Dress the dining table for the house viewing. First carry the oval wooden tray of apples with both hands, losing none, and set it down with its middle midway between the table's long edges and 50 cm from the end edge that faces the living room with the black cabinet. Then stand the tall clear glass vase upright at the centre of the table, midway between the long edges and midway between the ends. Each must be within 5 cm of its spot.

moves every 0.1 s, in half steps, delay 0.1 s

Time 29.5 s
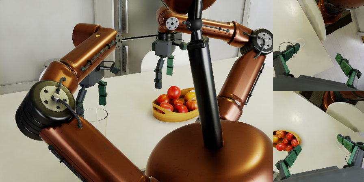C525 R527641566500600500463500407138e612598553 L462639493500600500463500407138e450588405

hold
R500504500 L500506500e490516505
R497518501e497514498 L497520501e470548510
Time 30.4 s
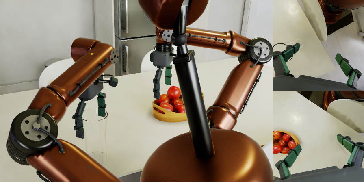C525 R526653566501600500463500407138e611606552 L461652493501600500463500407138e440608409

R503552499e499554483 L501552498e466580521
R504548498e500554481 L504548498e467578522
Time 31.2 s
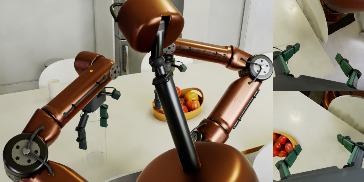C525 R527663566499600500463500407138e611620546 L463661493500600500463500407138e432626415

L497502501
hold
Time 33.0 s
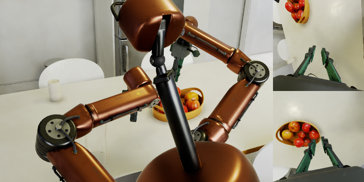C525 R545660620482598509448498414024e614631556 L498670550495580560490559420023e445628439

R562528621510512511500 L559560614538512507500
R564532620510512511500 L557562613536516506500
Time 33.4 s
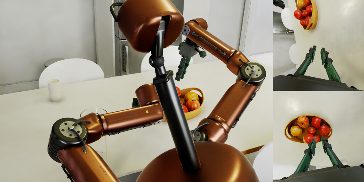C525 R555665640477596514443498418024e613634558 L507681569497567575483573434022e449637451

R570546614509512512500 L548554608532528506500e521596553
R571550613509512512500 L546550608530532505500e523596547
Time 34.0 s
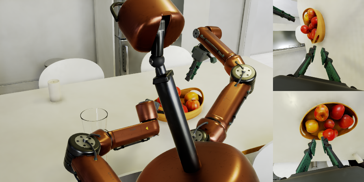C525 R572678667469593521436496423024e608639567 L519692596517548586466585460022e457658464

R564554582507508504500 L527512585517534499500e560514540
R550542559 L521502565
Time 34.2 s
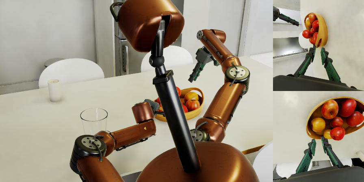C525 R578683675467591523434495425024e603642571 L522695604527543586462587468022e461662467

R532524536 L512496541
R517510518 L506494520
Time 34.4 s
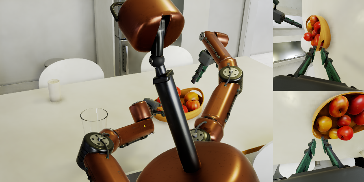C525 R581686679466591524433495426024e598644575 L523695608532541586461588473022e466661470

hold
hold
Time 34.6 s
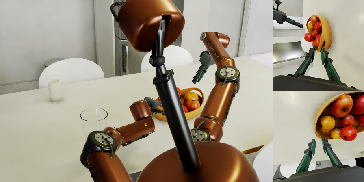C525 R583688681466591525433495426024e595645577 L524695611532540586461588474022e469661471

hold
hold
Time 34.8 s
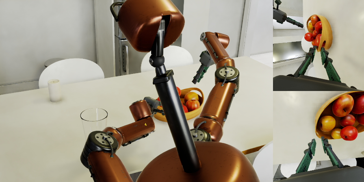C525 R583688681467591525433496426024e595645577 L524695611532540586461588474022e469661471

hold
L499498497
R501496498 L500496496
hold
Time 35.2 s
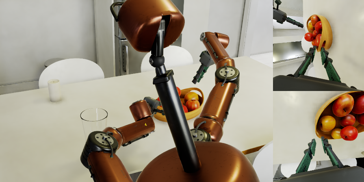C525 R583688681467591525433496426024e595645577 L524695611532540586461588474022e469661471

hold
hold
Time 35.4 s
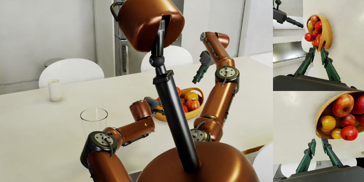C525 R584688681467591525433496426024e595645577 L524694611532540586461588474022e469661471

hold
R500516496502500504500 L490510508500504493500
R500538496506500506500 L483518516501506487500
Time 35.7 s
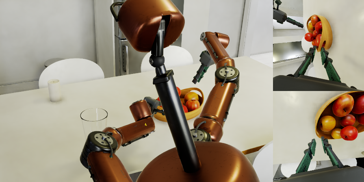C525 R584688681467591525433496426024e595645577 L524694611532540586461588474022e469661471

R501562494 L478524520502506482500
R501570494 L481520519502506482500
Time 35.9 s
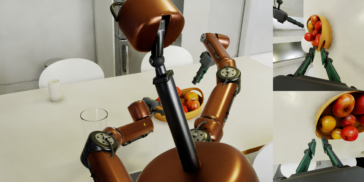C525 R583690681466590526433496426024e598645576 L523696612535539585463589474022e469661471

R500560496501500503500 L484512514
R502542497 L488504509503502492500
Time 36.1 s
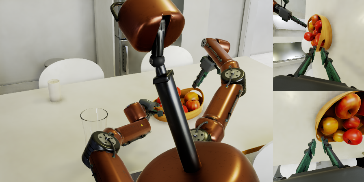C525 R583696681465590527433496426024e602646574 L521698614538537585468591475022e471661472

R502522497
R499508497
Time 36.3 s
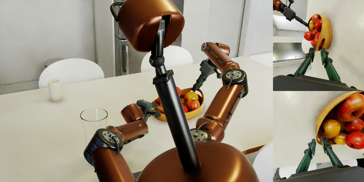C525 R584701681464589527433496426024e603647573 L520699615540535585470592476022e473660473

L501498498500500500500
R501498498500500500476 L501498498500500500504
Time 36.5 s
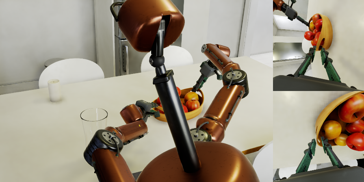C525 R584702681464589527433496426024e603647573 L520699615540534585471593476022e472661473

R501498498
hold
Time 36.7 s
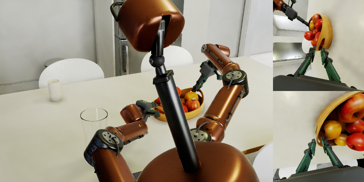C525 R584702681464589527433496426024e603647573 L520699615540535585470593476023e473660473

hold
hold
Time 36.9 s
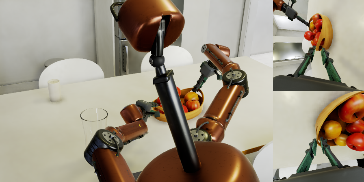C525 R584702681464589527433496426012e603647573 L520699615540534585471593476026e472660473

hold
hold
